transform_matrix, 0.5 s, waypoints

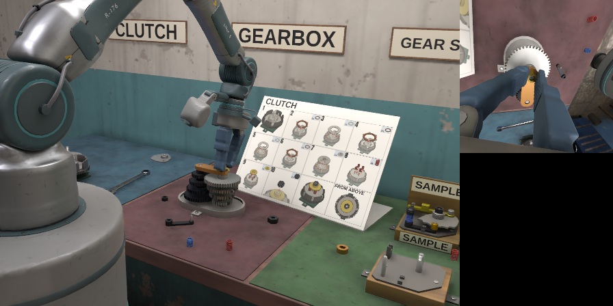R 564 104 125, -24 -2 -97, -97 -8 24, 15. Base. Camera -215 -680 497, 69 66 -29, 70 -71 2
matrix: 0.083 -0.966 -0.244 0.564 -0.997 -0.080 -0.022 0.104 0.002 0.245 -0.970 0.125; gripper: 0.015
base: 0.000 0.000 0.000

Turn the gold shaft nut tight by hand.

matrix: -0.860 -0.494 -0.123 0.568 -0.509 0.834 0.212 0.111 -0.002 0.245 -0.969 0.123; gripper: 0.000
